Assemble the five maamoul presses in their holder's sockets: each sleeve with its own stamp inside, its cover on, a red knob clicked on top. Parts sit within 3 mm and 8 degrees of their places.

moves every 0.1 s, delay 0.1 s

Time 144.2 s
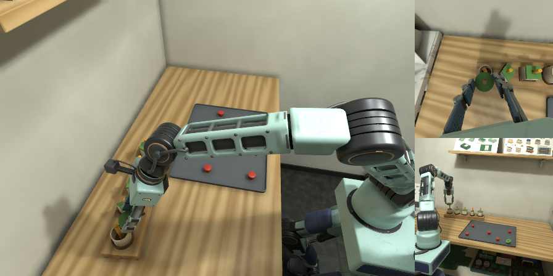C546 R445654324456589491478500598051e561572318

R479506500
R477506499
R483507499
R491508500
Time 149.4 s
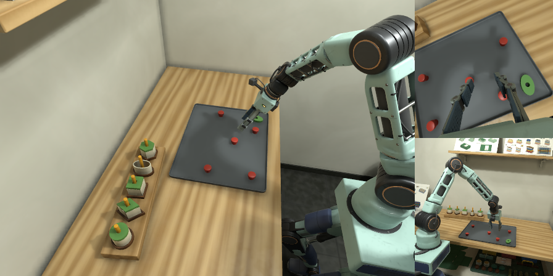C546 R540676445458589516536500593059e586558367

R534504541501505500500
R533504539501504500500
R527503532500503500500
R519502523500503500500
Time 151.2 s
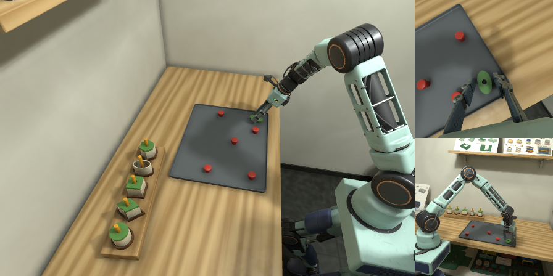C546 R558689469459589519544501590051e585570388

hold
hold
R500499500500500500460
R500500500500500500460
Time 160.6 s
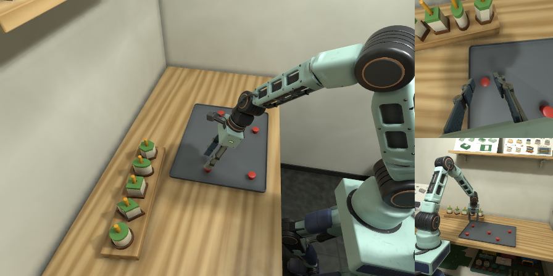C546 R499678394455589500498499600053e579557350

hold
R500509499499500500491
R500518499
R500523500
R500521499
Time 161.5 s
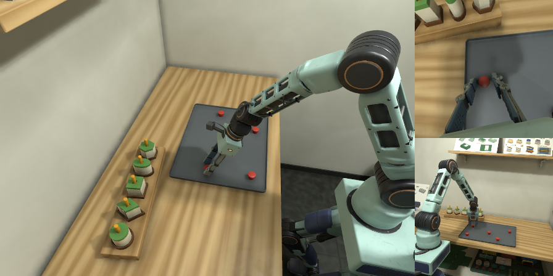C546 R499689394455589499498500600044e574561355

hold
R500500500500500500460
R500500500500500500460
R500500500500500500460
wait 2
R500500500500500500460
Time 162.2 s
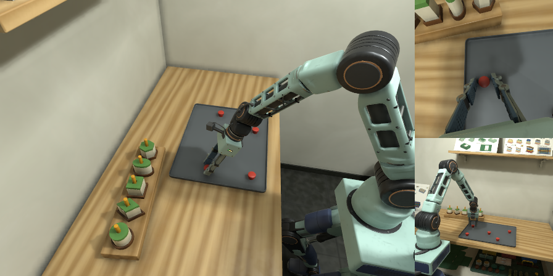C546 R499689394455589499498500600036e574561355

hold
hold
hold
hold
R494494502
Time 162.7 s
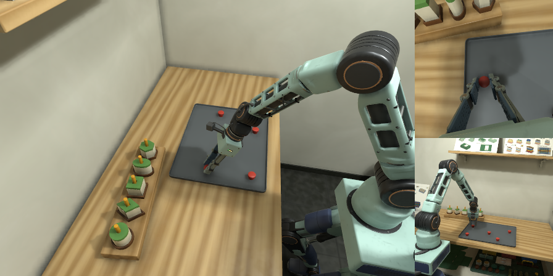C546 R499689394455589499498500600028e574561355

R487488504
R477480506
R467475508501501500500
R461471511501503500500
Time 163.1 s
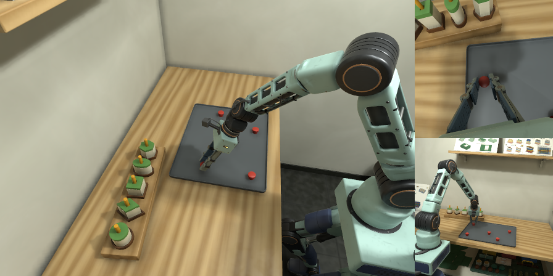C546 R494684395455589499498500600028e573562353

R460473511500505500500
R459472512500506501500
R459473512500507501500
R459473512501507501500
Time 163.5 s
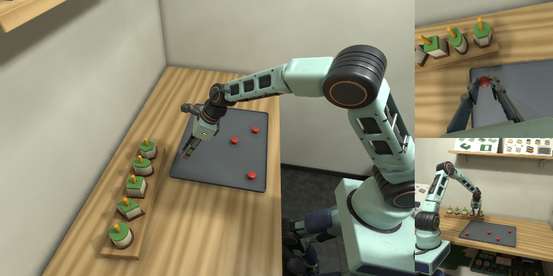C546 R477672399455590502505500600028e566566348

R459474512501507501500
R461476511500506501500
R465478510500505501500
R473483508
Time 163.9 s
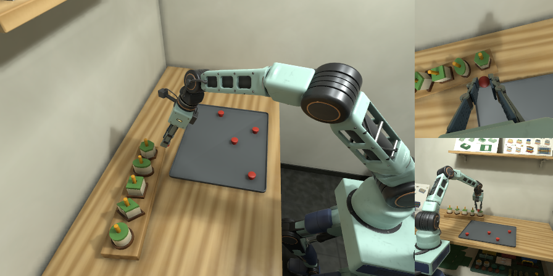C546 R459660403456589506514500599028e557575347

R481488506501502501500
R488493504
R494496501
hold
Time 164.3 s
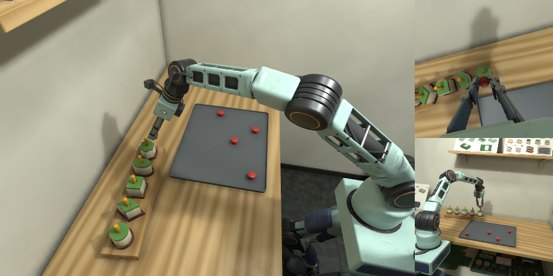C546 R450655405456589508518500598028e552581349

R500499500
hold
hold
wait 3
R491502502
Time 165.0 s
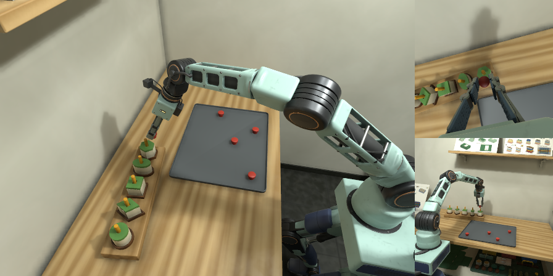C546 R450654405455589508518500598028e552581349

R483504504
R481508504
R483508504
R489508502
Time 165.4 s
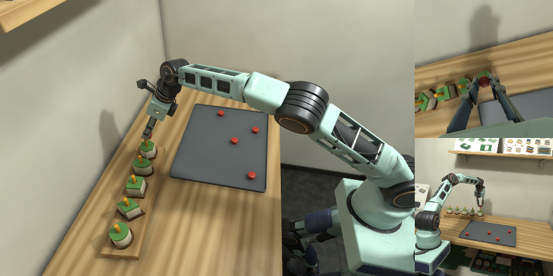C546 R444656406456590508518500598028e548587352

R495509501
R499508500
R500509500
R500509500
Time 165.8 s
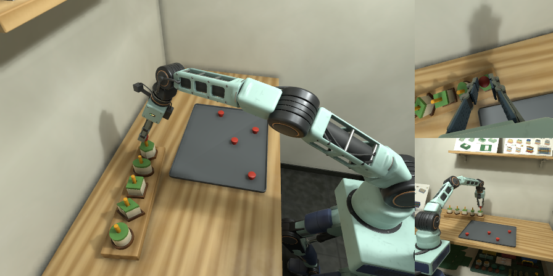C546 R441659407455589508518500598028e546591353

R500511500
hold
R500504500
hold
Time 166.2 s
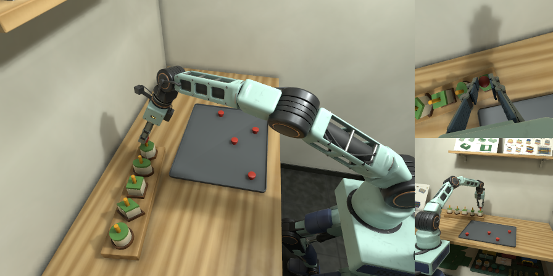C546 R441661406455589508518500598028e546591353

hold
R500508501
R500512500
R500514500
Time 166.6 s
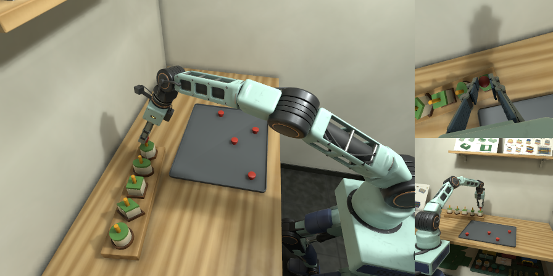C546 R441661406455589508518500598028e546592353

R499516500
hold
R499515500
R499511500
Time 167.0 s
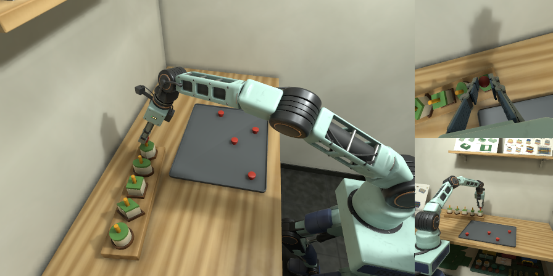C546 R441661406454588509518500598028e546591353

R500506500
R500501500
R500497500
R499496500
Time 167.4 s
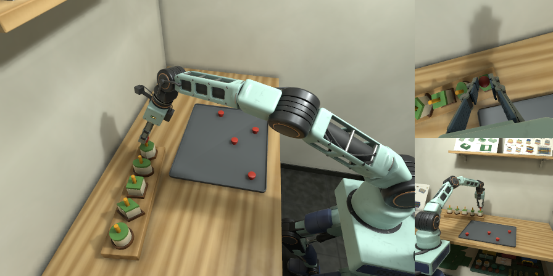C546 R441661406455589508518500598028e546591353

R500496501
R500501501
R500505500
R500506500
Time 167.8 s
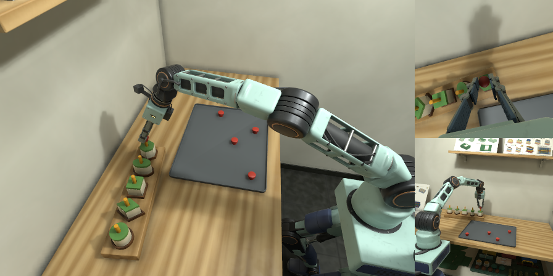C546 R441661407456589508518500598028e546592353

R500504500
hold
hold
R500510500
R500515500
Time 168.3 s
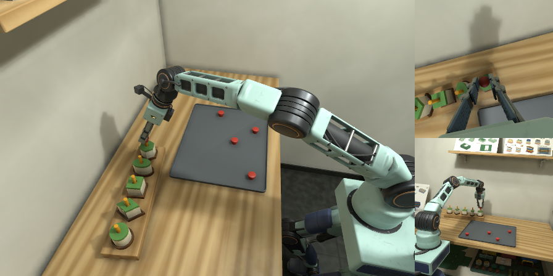C546 R441661407455589508518500598028e546592353

R499518500
R499520500
hold
R499519500
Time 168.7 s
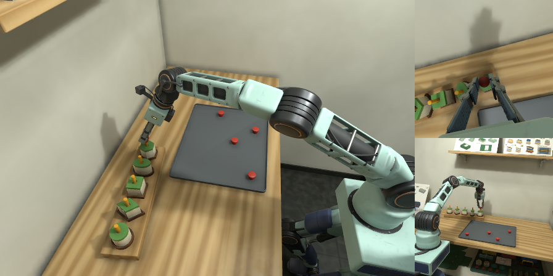C546 R441661407453588509518500598028e546591353

R499514500
R499508500
R499503500
R500498500
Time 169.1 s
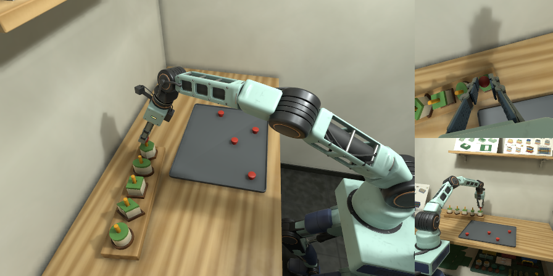C546 R441661407455589509518500598028e546591353

R500496500
R500496500
R500501500
R500505500
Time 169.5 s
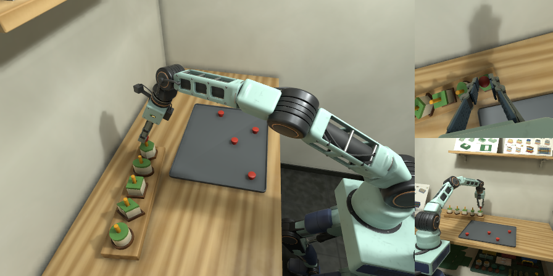C546 R441660407456589508518500598028e546592353

R500506500
R500504500
hold
hold
R500509500
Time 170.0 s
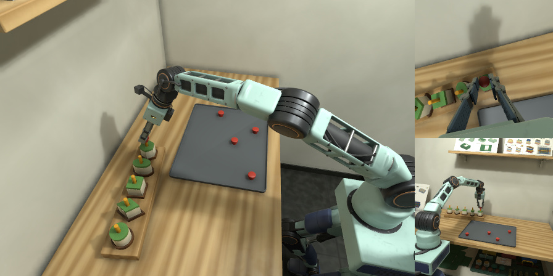C546 R441661407455589508518500598028e546592353

R500513500
R499517500
R499521500
R499523500
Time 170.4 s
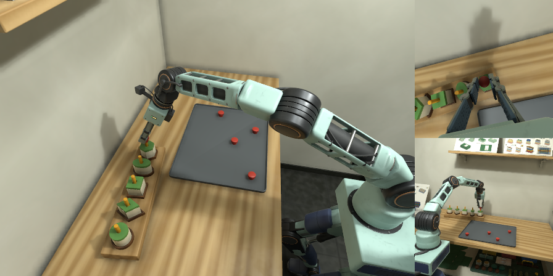C546 R441661407454588509518500598028e546591353

R499524500
hold
R499523499
R499517499
R499511500
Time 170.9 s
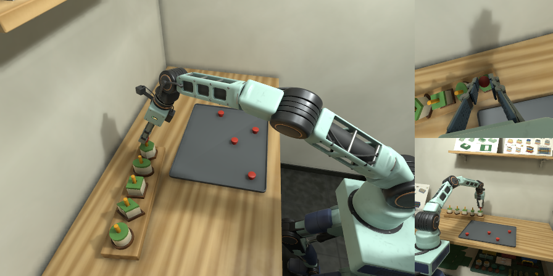C546 R441662407453588509518499598028e546591352

R499504500
R499498500
R500496499
R500496500
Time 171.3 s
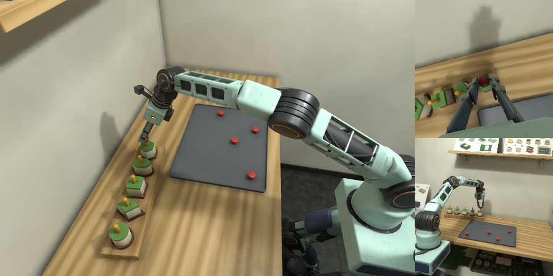C546 R441661407455589508518500598028e546592353

R500500500
R500505500
R500506500
R500504500
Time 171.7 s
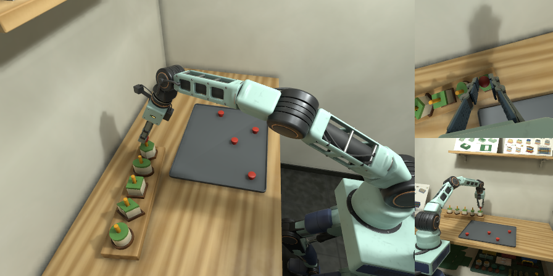C546 R441661407455589508518500598028e545592353

hold
R500504500
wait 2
R500508500
R500513500
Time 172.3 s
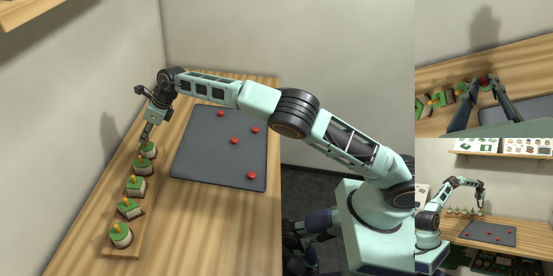C546 R441661407455589508518500598028e546592353

R500517500
R499521500
R499522500
R500524500
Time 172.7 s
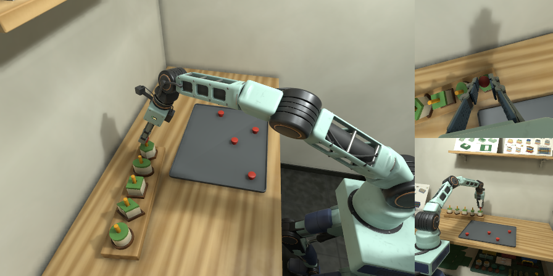C546 R441662406453588509518499598028e546591352

hold
R499523500
R499517500
R499511500
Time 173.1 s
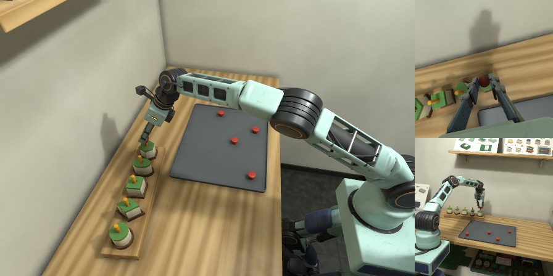C546 R441662406453588509518499598028e546591352

R499504500
R500498500
R500496500
R500495500
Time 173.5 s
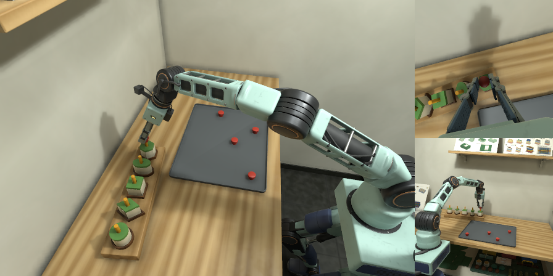C546 R441661406455589508518500598028e545592353

R500500500
R500505500
R500507500
R500505500
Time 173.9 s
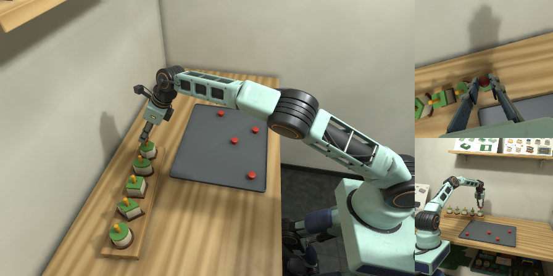C546 R441661407455589508518500598028e545592353

hold
hold
R500500500
R500496500
R500491500
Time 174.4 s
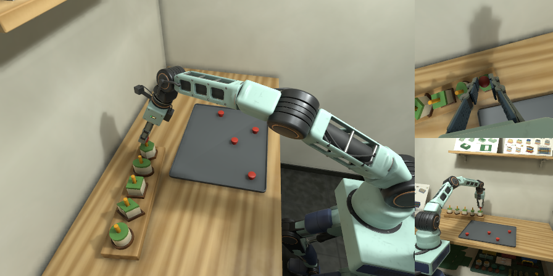C546 R441661406455589508518500598028e545592353

R500488501
R500488501
R500490501
R500493501
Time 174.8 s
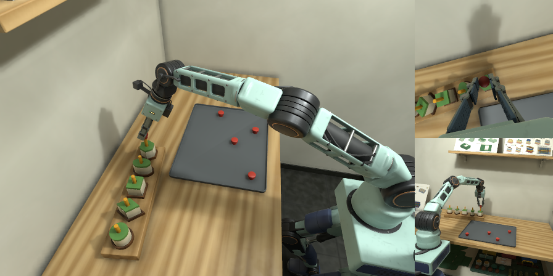C546 R441657407456589508518500598028e546591353

R500496502
R500498501
hold
hold
